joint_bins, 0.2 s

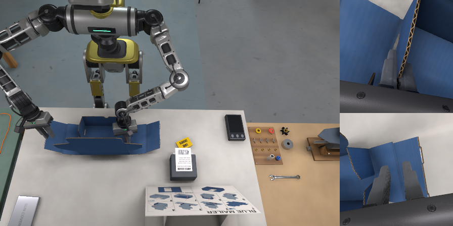R joints 69 60 -78 103 77 -62 45, 496 -238 127, 32 26 -91, 1 -96 -27, 20. L joints 72 27 -101 96 47 -72 90, 488 104 24, 39 8 -92, 18 -98 -1, 2. Torso joints 439. Base. Camera 937 195 1176, -47 10 -88, 4 100 9

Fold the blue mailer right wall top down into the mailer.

105 149 140 101 188 159 61 0 128 128 128 128 128 128 128 0 128 128 128 128
